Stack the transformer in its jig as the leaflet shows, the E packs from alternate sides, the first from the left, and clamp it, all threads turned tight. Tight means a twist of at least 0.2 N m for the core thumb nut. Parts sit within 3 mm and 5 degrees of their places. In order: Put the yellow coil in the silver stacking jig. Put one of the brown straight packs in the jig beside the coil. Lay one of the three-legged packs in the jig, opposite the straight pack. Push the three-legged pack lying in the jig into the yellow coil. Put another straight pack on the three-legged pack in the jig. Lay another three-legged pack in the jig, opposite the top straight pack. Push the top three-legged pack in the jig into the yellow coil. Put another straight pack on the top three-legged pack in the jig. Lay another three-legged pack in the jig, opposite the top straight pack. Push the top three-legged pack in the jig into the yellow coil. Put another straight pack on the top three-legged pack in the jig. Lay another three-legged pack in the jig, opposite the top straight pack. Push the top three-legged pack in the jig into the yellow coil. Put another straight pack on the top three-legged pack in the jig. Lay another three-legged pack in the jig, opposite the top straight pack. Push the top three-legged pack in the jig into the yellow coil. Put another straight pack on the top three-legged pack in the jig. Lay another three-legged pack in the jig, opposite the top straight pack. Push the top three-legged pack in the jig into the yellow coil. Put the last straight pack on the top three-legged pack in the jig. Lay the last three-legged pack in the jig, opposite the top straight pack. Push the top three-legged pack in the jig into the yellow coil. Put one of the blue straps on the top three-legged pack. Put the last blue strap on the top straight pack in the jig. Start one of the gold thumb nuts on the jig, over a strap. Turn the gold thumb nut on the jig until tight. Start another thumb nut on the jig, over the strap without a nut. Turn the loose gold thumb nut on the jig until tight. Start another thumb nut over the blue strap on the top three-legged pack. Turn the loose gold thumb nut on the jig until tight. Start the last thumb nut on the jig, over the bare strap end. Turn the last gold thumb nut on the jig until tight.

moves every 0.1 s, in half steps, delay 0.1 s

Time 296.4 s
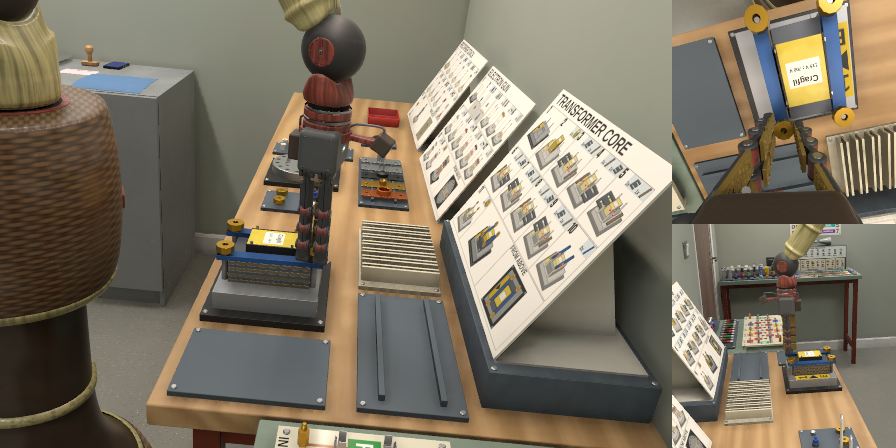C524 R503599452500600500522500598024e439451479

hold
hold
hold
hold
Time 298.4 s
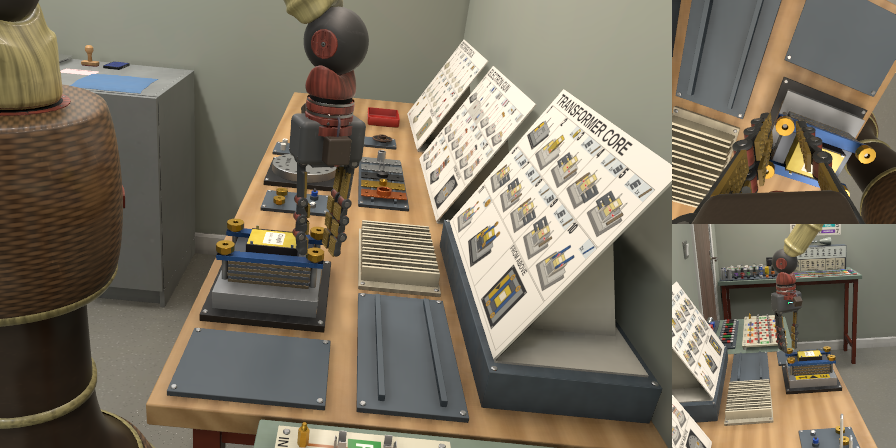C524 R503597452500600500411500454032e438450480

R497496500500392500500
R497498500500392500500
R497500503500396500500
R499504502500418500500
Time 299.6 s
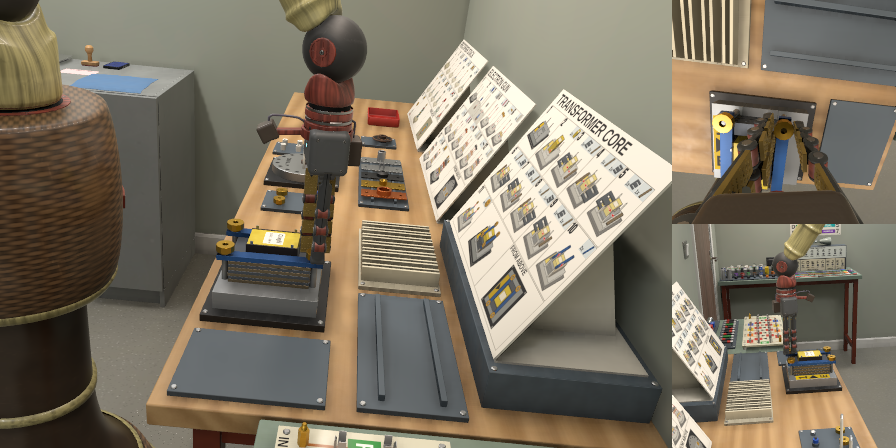C524 R503599451500600500512500401025e439451479

R497494503500508500500
R497494503500548500500
R497494503500592500500
R497494503500616500500
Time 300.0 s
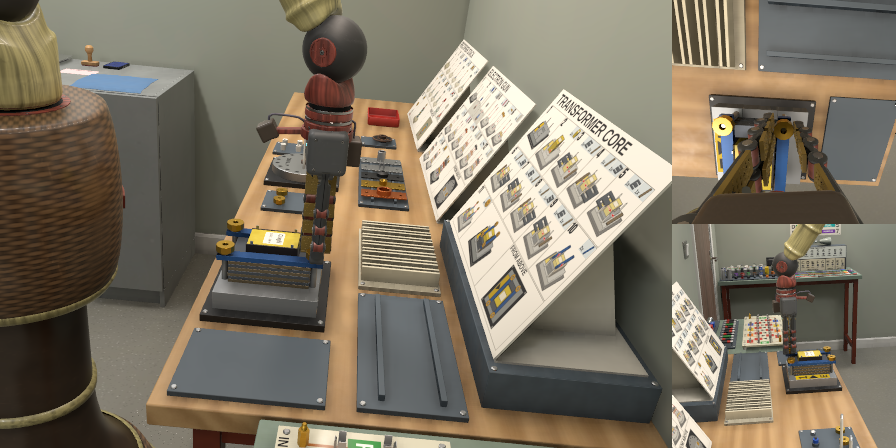C524 R503599451500600500499500400024e439451479

R497494503498622499500
R497494503498624499500
R499494504498624499500
R500494503500622500500
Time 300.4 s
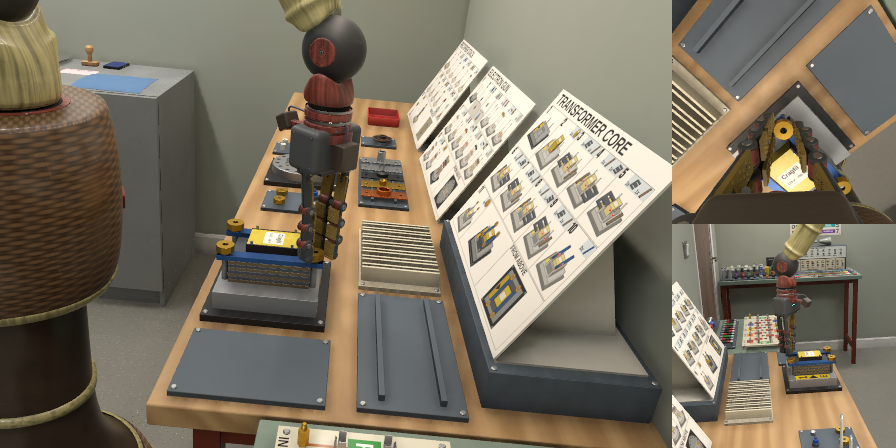C524 R503599451500600499424499435024e439451479

R500494503501622498500
R500494503500622497500
R500494503498622499500
R500494503498622499500
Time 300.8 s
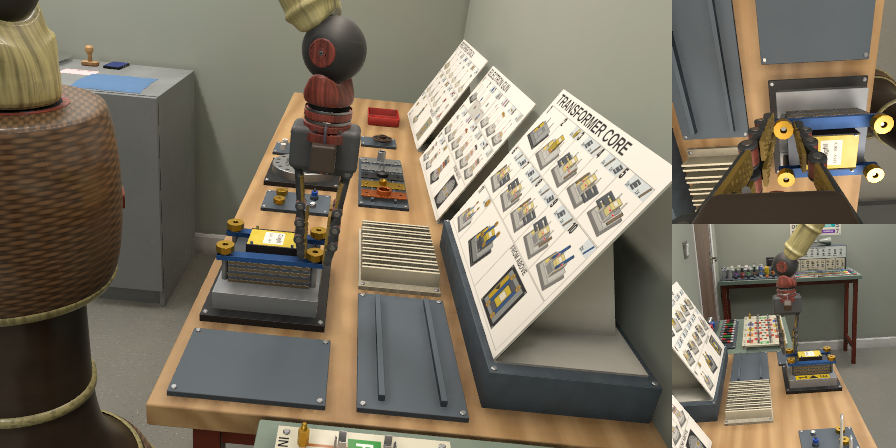C524 R503599452500600500401500516024e439451479

R502494501498624499500
R502494501498624499500
R500494500498622499500
R500494500498622499500
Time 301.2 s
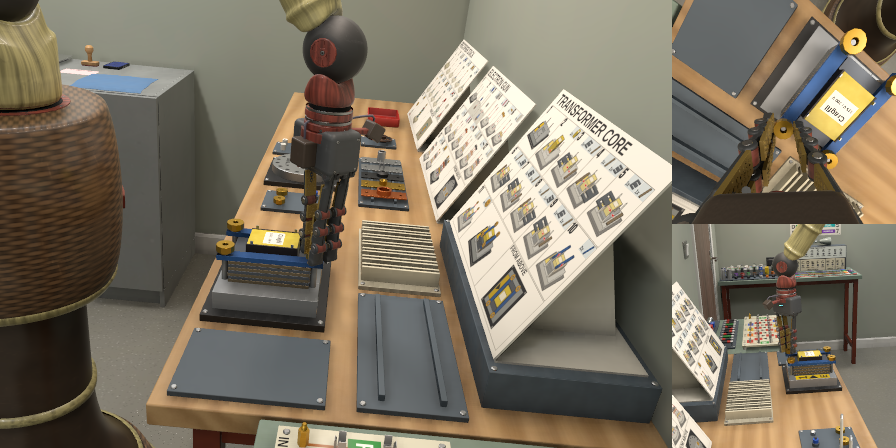C524 R503599452499600500449500586024e439451479

R500494500498614499510
R499494502498574499508
hold
R499496502498504499500
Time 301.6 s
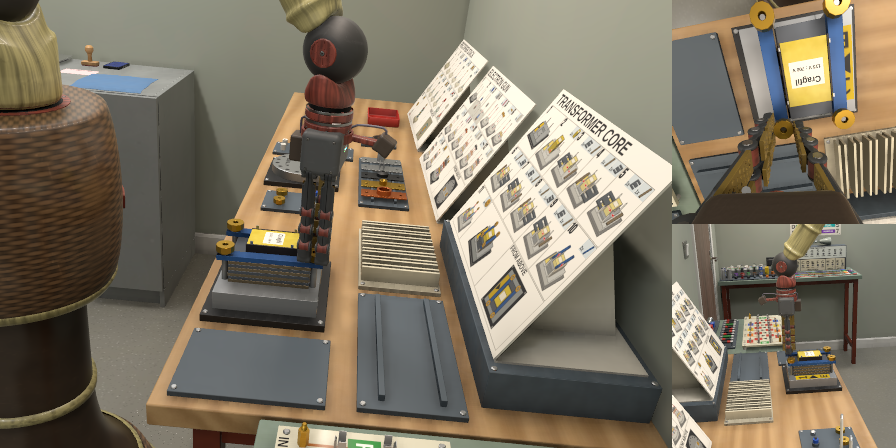C524 R503599452499600500520500598025e439452479

hold
hold
R497494500500496500500
R497486500500478500500
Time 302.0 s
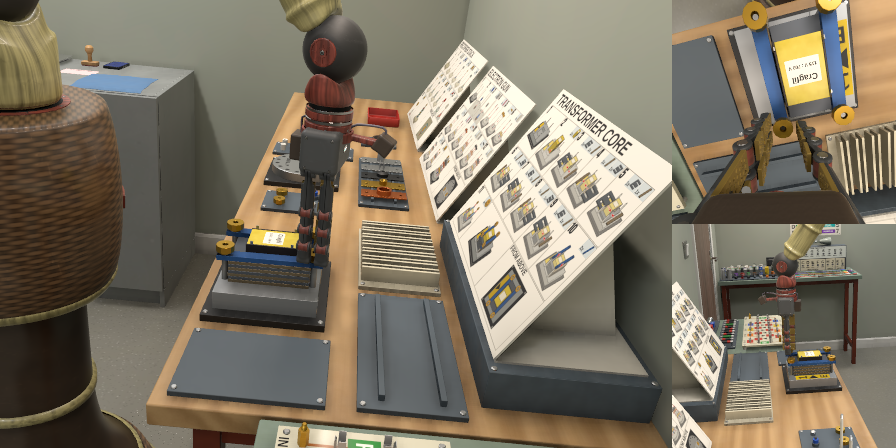C524 R503599452500600500522500598032e439451479

R497480500500452500500
R496484502500424500500
R496492502500404500500
R497496500501394498500
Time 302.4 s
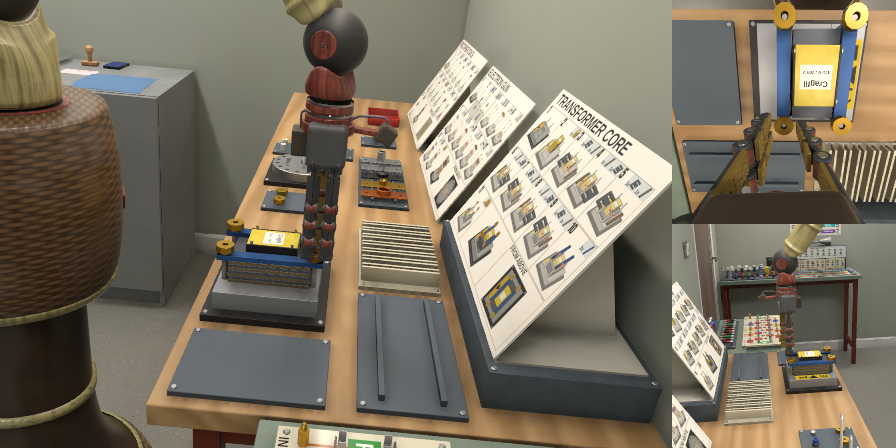C524 R503597452500600500491500600032e438450480

R499496502503390500500
R497496500502390501500
R497498500500392500500
R496498502500392500500
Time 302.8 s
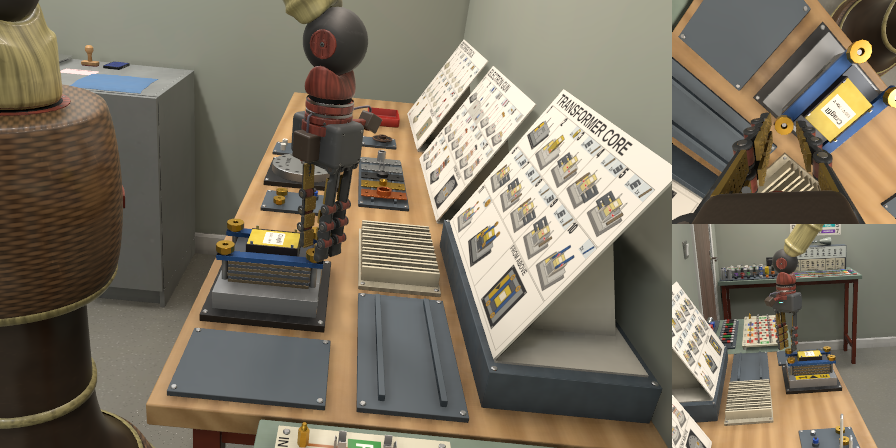C524 R503596452500600500424500564032e438450479

R496496502500390500500
R499496502500390500500
R497496500501392498500
R497496500503392500500
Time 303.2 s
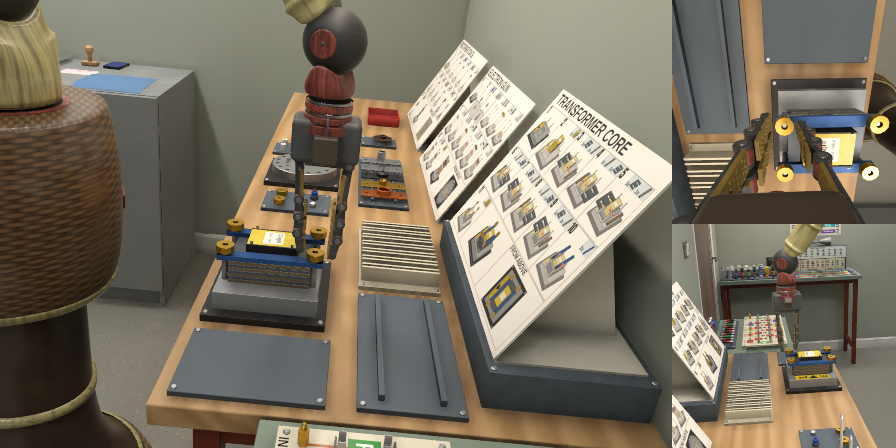C524 R503597452500600499400500492032e438450480

R497496500502392501500
R499496502500392500500
R499498502500390500500
R496498502500390500500
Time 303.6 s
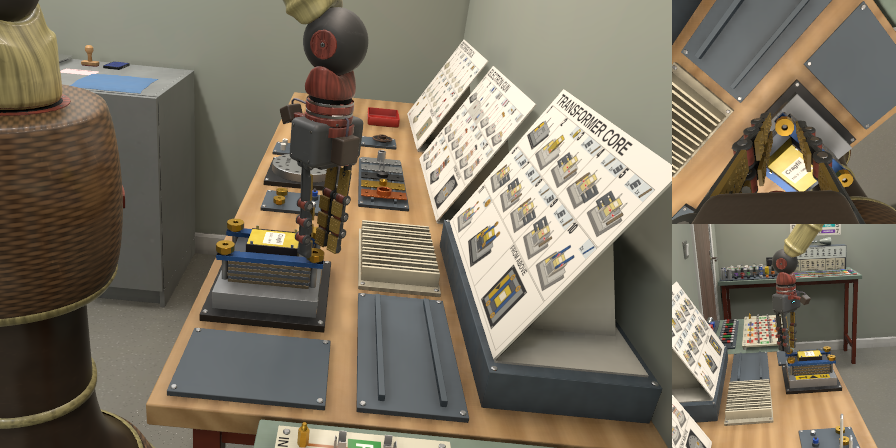C524 R503597452500600500435500424032e438450479

R497500500500396500500
R497504500501420498500
R497510500500448500500
R497506500500474500500
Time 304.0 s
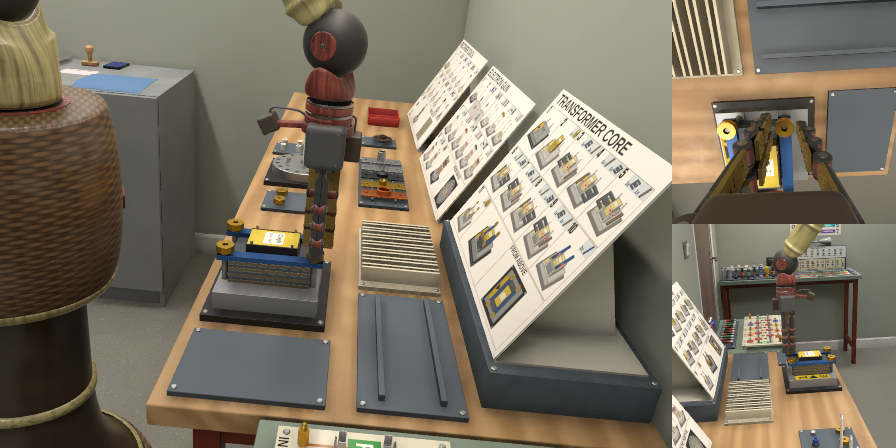C524 R503597452500600500500500400032e438450479

R499500502
hold
hold
R496496502500500500483
hold
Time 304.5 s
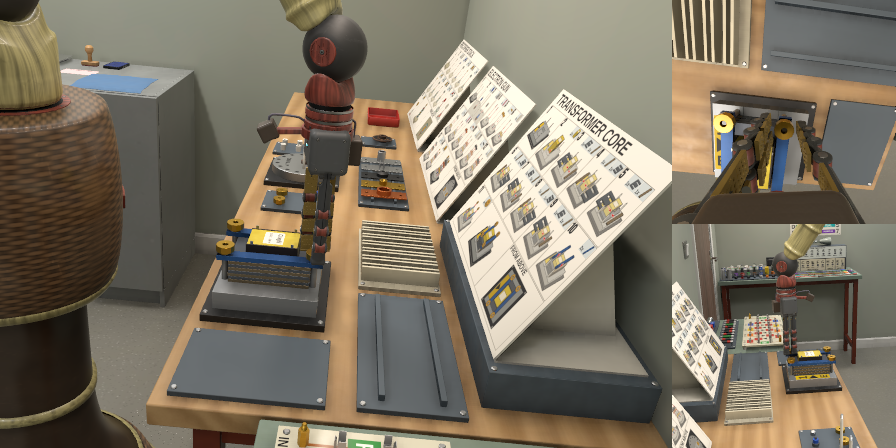C524 R503599452500600500512500401032e439451479

hold
hold
hold
hold
hold
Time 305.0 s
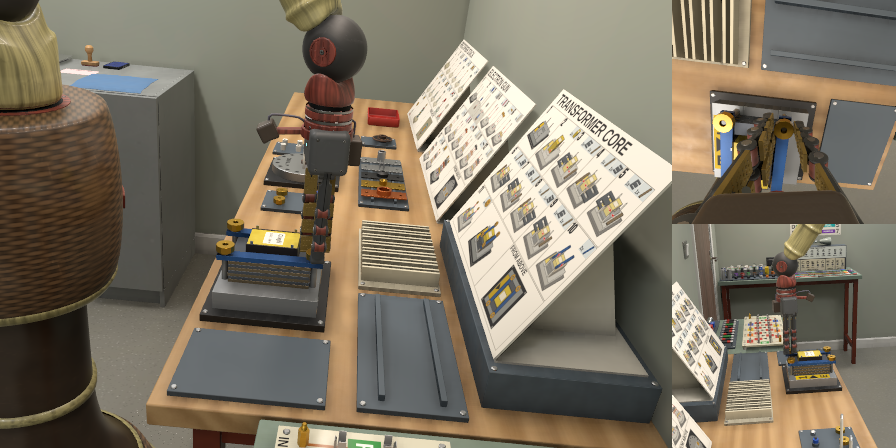C524 R503599451500600500512500401025e439451479

hold
R497496503500508500500
R497496503500548500500
R497496503500592500500
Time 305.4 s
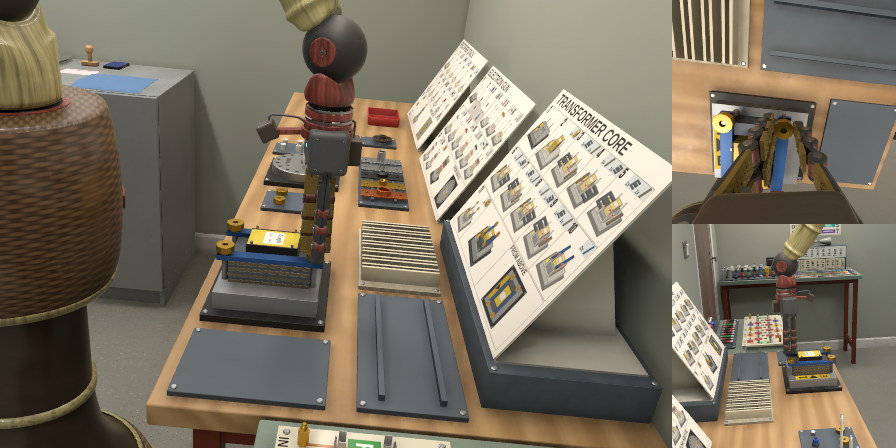C524 R503599451500600500510500401024e439451479

R497496503498616499500
R497496503498622499500
R497496503498624499500
R499496504500624500500
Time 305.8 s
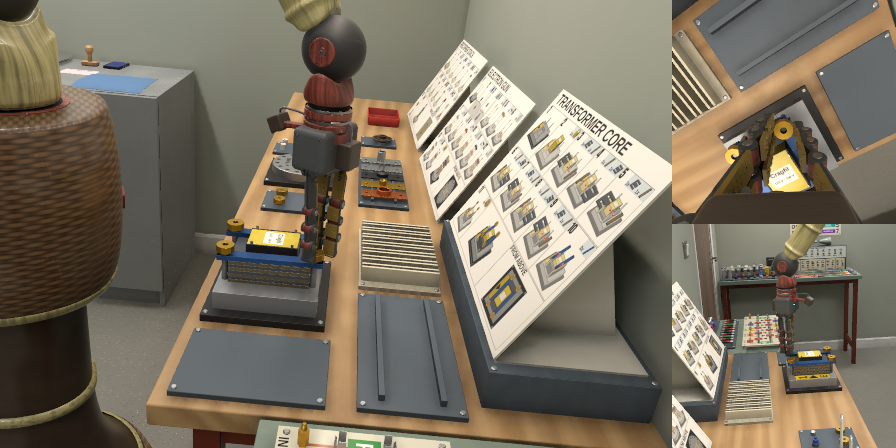C524 R503599451500600500441500420024e438451479

R499496504500622500500
R499496504500622500500
R500496503498622499500
R500496503498624499500
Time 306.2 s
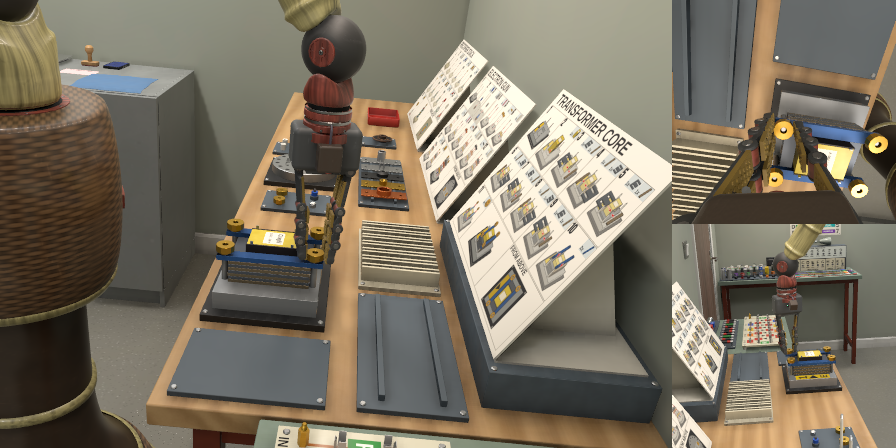C524 R503599451500600500400500494024e439451479

R500496503498624499500
R500496503500622497500
R500496503500622497500
R502496501498622499500
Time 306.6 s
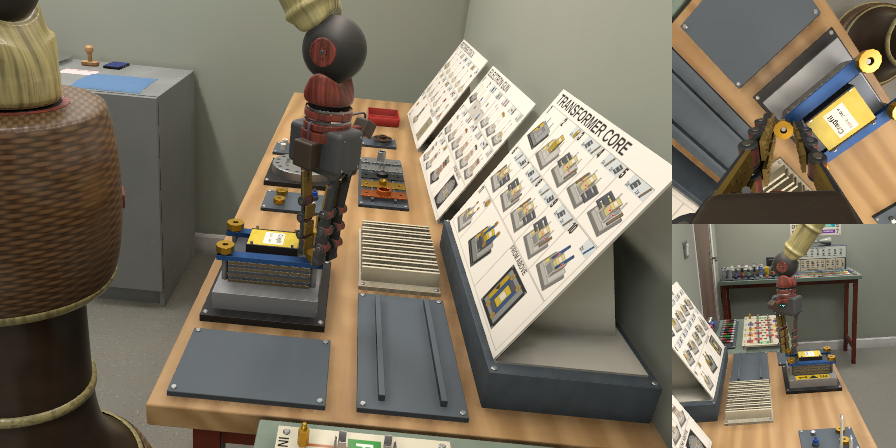C524 R503599452499600500431500572024e439451479

R502496501498622499500
R502496501498616499510
R502496501500576497508
hold
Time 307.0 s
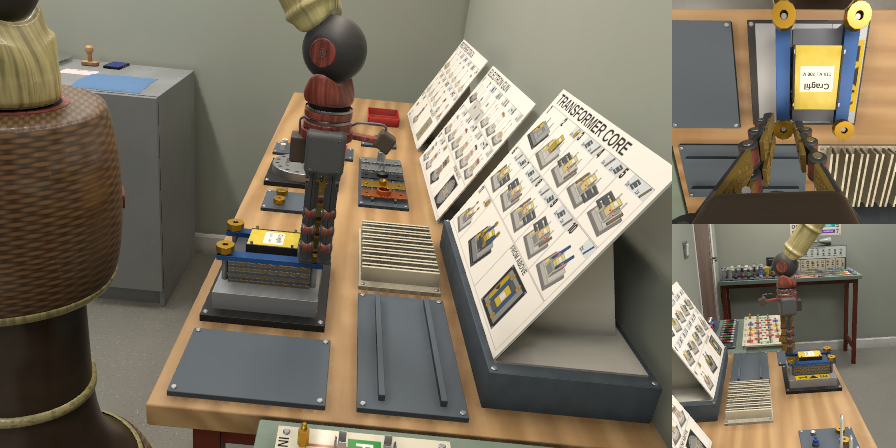C524 R503599452499600500509500600024e439452479

R499496502498506499500
R496494502500496500500
R497486500500476500500
R497480500500452500500
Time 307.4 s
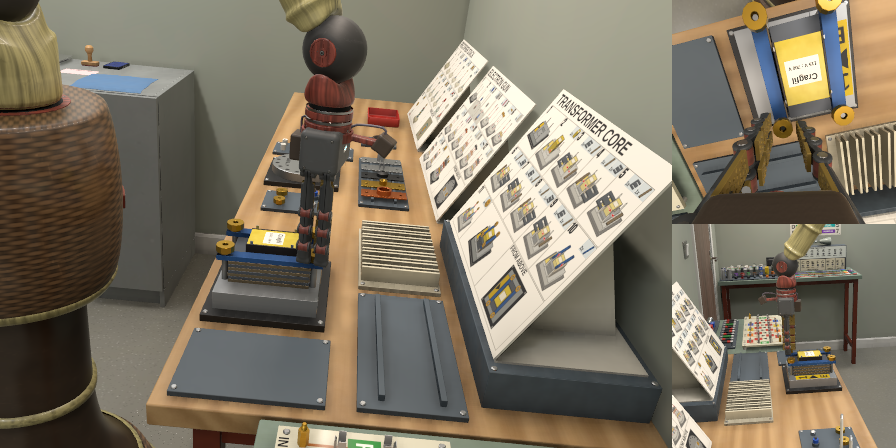C524 R503599452500600500521500598032e439451479

R497484500500422500500
R497492500500398500500
R497496500500388500500
R499496502501386498500
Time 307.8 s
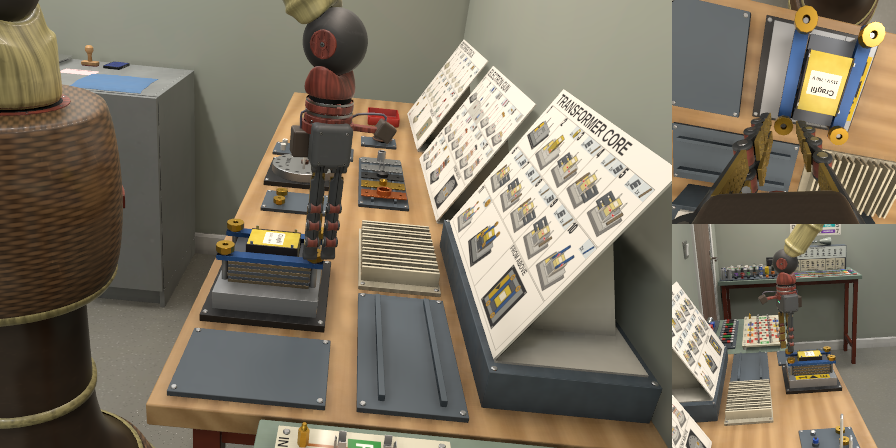C524 R503597452500600500470500596032e438450480

R497496500503384500500
R497496500502384501500
R497496500500384500500
R497498503500386500500
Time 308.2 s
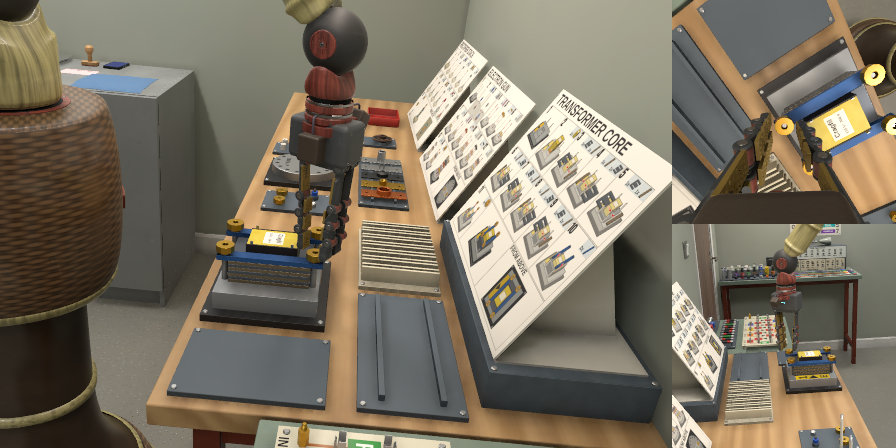C524 R503597452500600500410500543032e438450479

R496498502500386500500
R497500500500390500500
R497504500501414498500
R497510500502446501483
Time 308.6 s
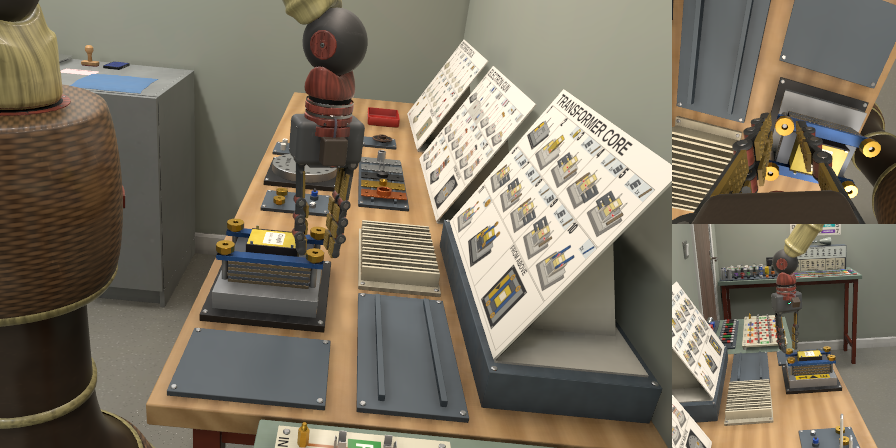C524 R503597452500600499407500464032e438450480

R497508500500474500500
hold
hold
hold
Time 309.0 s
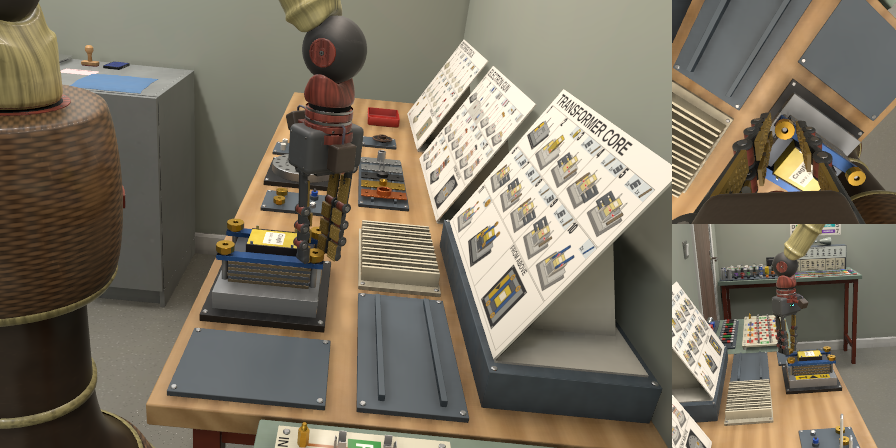C524 R503599452500600500419500441032e439451479

hold
hold
hold
R500496503500508500500
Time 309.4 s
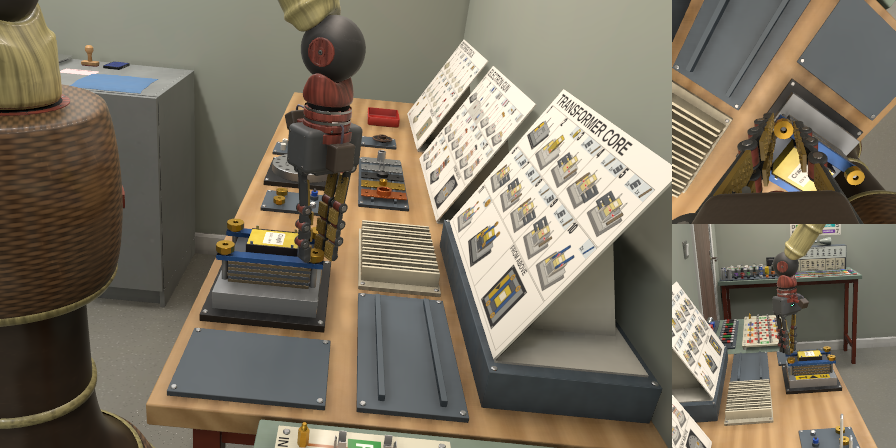C524 R503599451500600500419500441024e438451479

R500496503500544500500
R500496503500586500500
R500496503500608500500
R500496503498614499500
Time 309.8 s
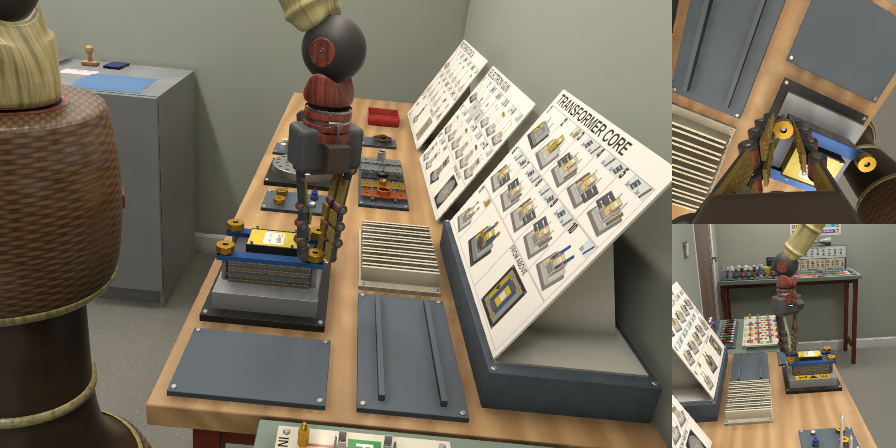C524 R503599451500600500405500468024e439451479

R500496503498614499500
R500496503498614499500
R500496503500614497500
R500496503500614497500
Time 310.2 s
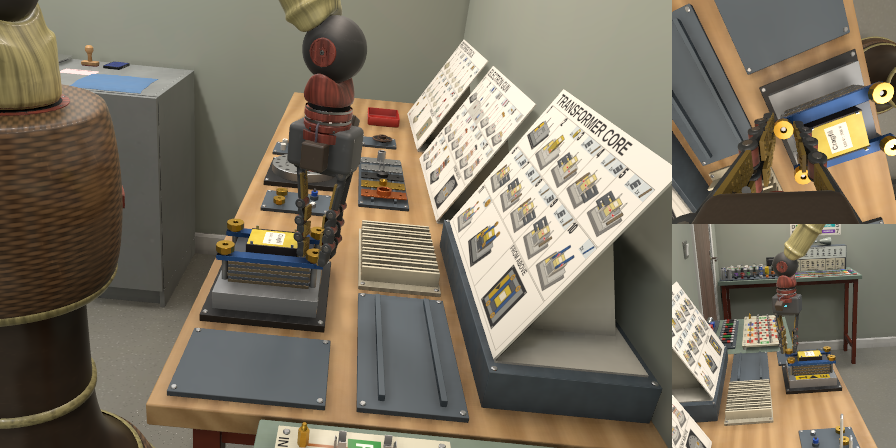C524 R503599452499600500411500546024e439452479

R502496501498614499500
R502496501498616499500
R502496501498616499500
R502496501498608499510
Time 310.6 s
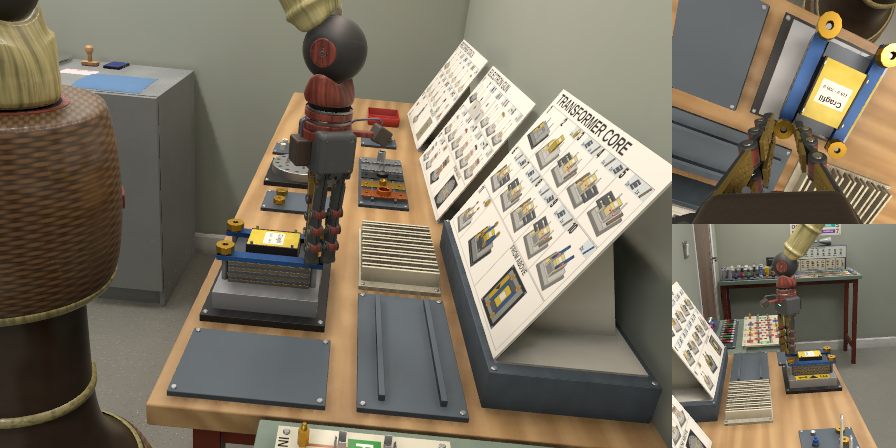C524 R503599452499600500471500596024e439452479

R500496500498570499507
hold
hold
hold
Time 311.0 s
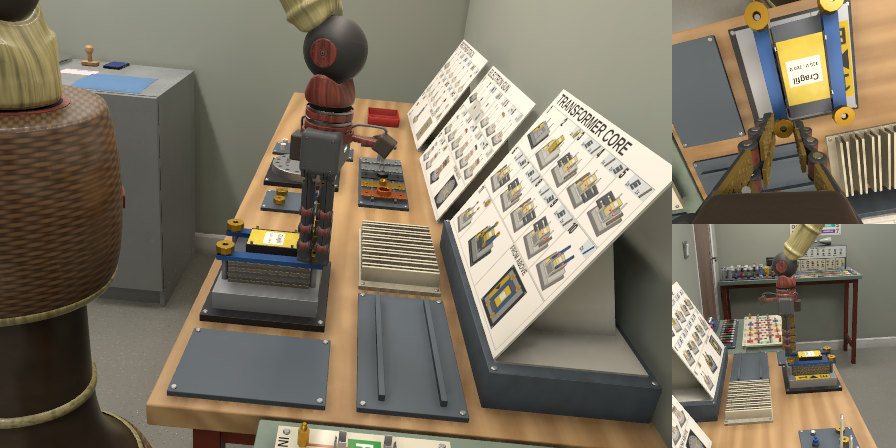C524 R503599452500600500522500598024e439452479

hold
R496494502500498500500
R496486502500478500500
R497480500500454500500
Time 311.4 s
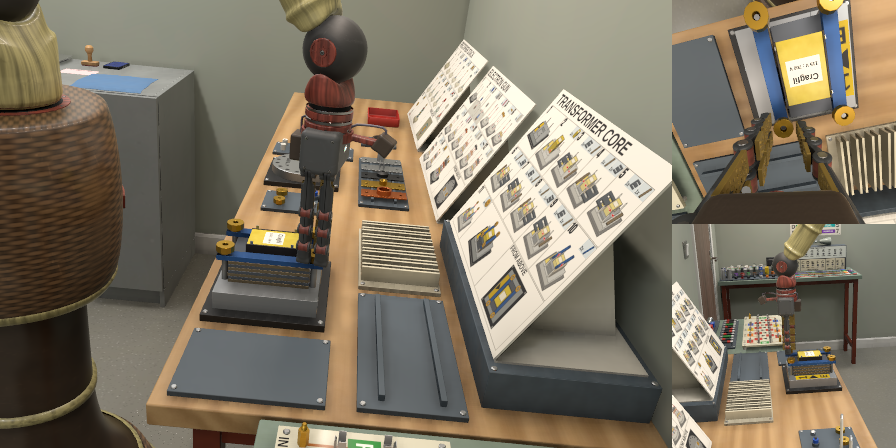C524 R503599452500600500521500598032e439451479

R497484500501428498500
R497492500501410498500
R497496500500400500500
R497496500500400500500
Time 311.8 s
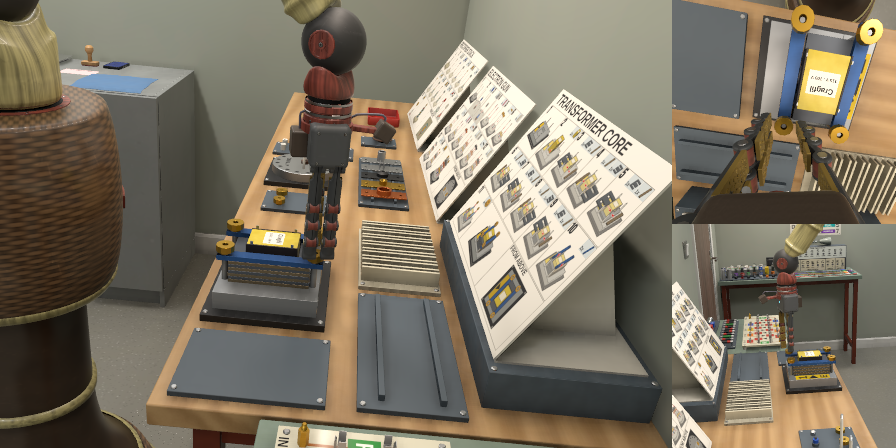C524 R503597452500600500475500597032e437450479

R497496500500400500500
R496496499500400500500
R497498497502400501500
R498500499502404501500
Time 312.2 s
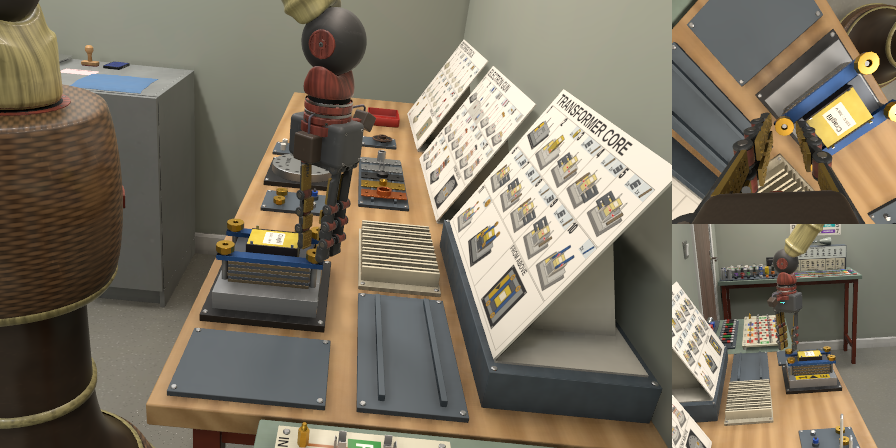C524 R503597451500600499417500556032e437450480

R498506499500424500500
R498510499500448500500
R497508500500474500500
hold
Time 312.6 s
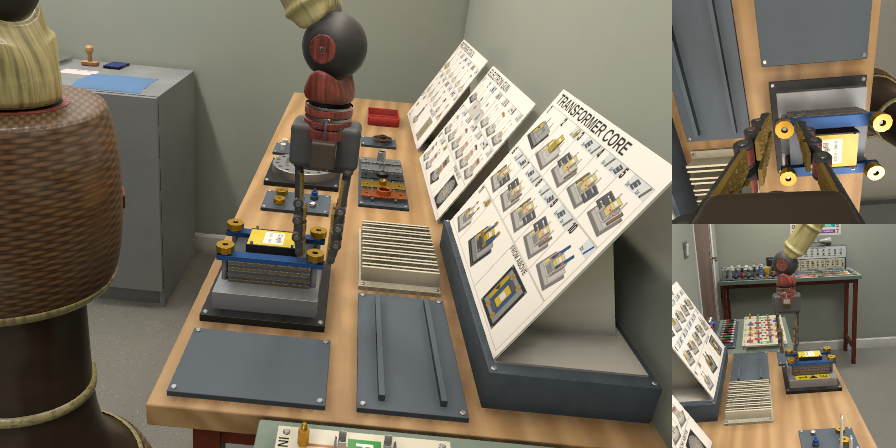C524 R503598451500600500400500504032e438451479

hold
hold
hold
R499496502500500500484
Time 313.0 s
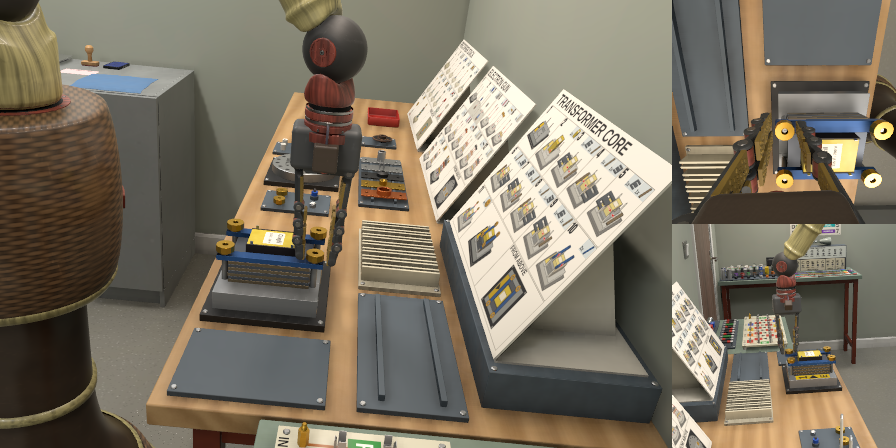C524 R503599451500600500400500500032e439451479

hold
hold
hold
hold
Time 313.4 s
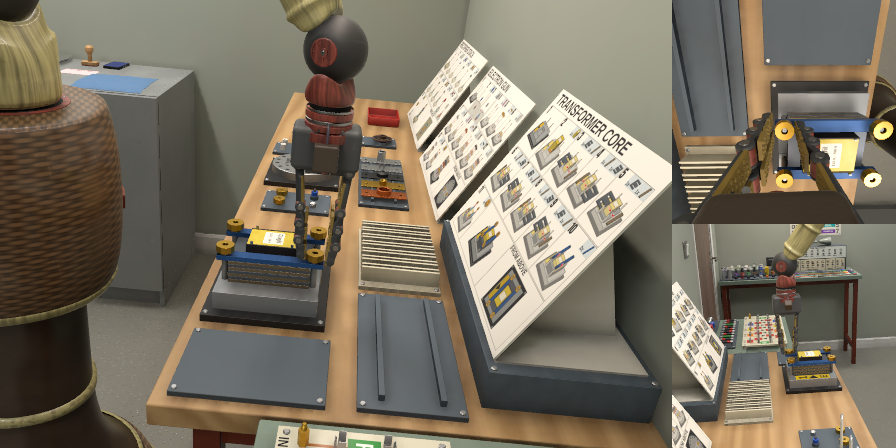C524 R503599451499600500400499500026e439452479

hold
hold
hold
R500496500500508497500
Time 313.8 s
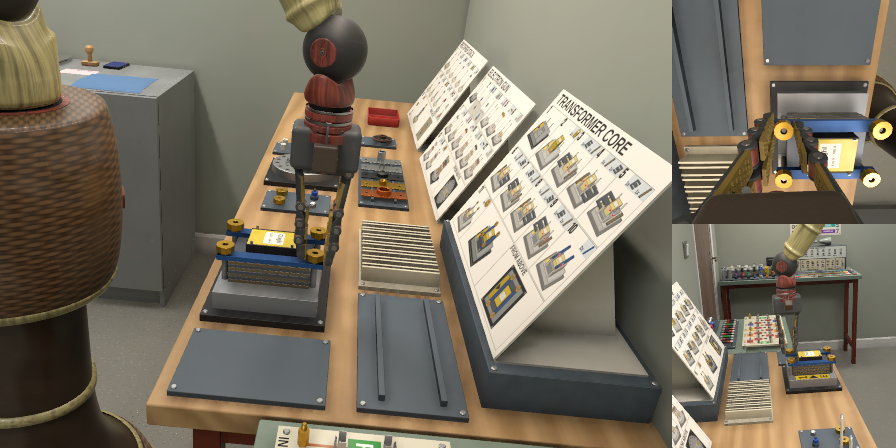C524 R503599451499600500400499500025e439452479

R499496502500548497500
R497496500498586499500
R498496499500570500500
R498496496500530500500
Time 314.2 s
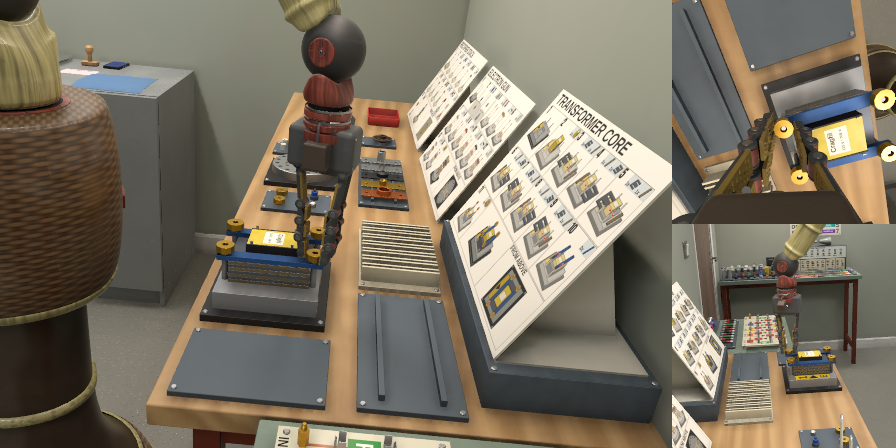C524 R503599452500600500407500536024e439451479

R497496495498508499500
hold
hold
R495496496497550500500
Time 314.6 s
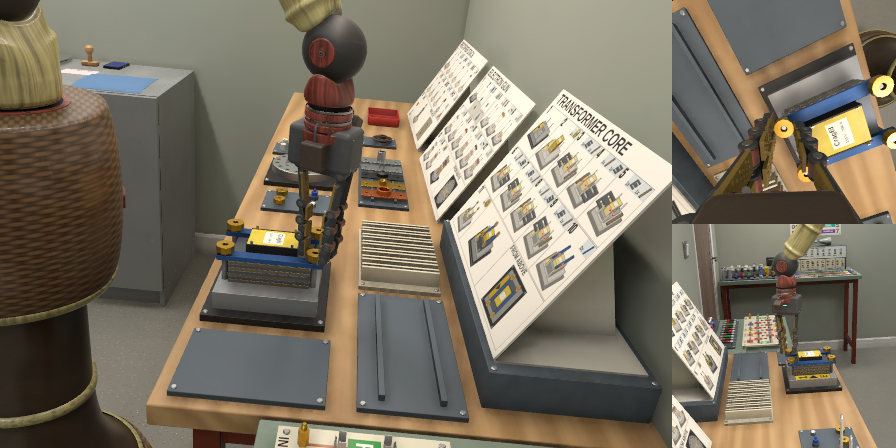C524 R503599452500600501409500541024e439451479

R494496498497592500500
R493496496497574500500
R493496496498532499500
R496496499498508499500
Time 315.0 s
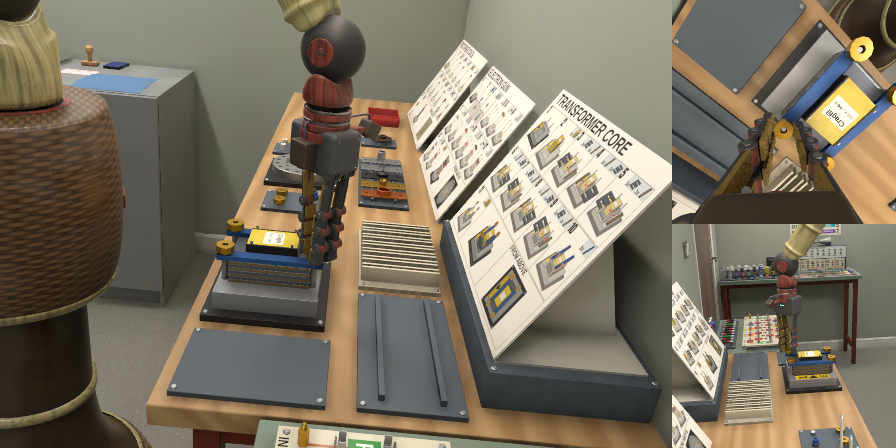C524 R503599451500600500434500576024e438451479

hold
hold
R497496500499550502500
R496496502499590502500
